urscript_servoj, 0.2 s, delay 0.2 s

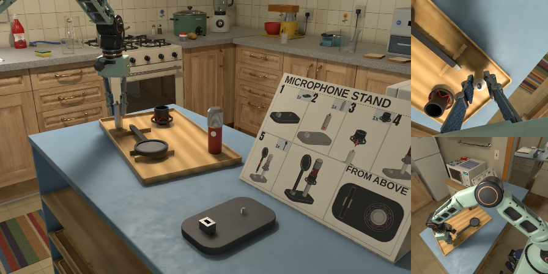R joints -9 51 23 82 -23 51 -8, 562 236 76, 1 1 -100, -73 69 0, 27. Torso joints 430. Base. Camera 8 -957 490, 57 73 -37, 79 -62 0
servoj([-0.1568, 0.8839, 0.4056, 1.4367, -0.3983, 0.8938, -0.1351])
rq_move(205)
set_torso([0.430])
set_base([0.000, 0.000, 0.0000])

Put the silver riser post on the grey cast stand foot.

servoj([-0.1354, 0.8148, 0.4263, 1.4295, -0.3699, 0.9688, -0.1617])
rq_move(254)
